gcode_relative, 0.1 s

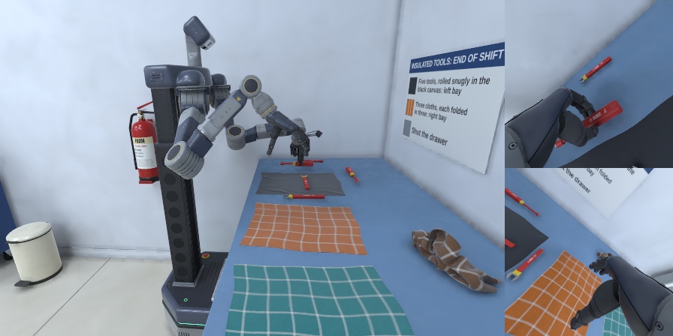R 432 -361 1067, 0 0 -100, 100 0 0, 96, tips 15 -12 123, 21 106 124, 4 106 125, -13 107 122, -28 104 102. L 510 180 873, 0 0 -100, -6 -100 0, 18, tips 15 -29 124, 24 -62 125, 7 -62 125, -10 -42 56, -22 -41 51. Base. Camera 420 -1226 1282, -12 95 -30, 99 11 -4

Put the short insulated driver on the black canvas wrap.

T2 G91 G1 X-0.5 Y-4.1 Z3.1 A0.0 B0.0 C-3.4 S3.6
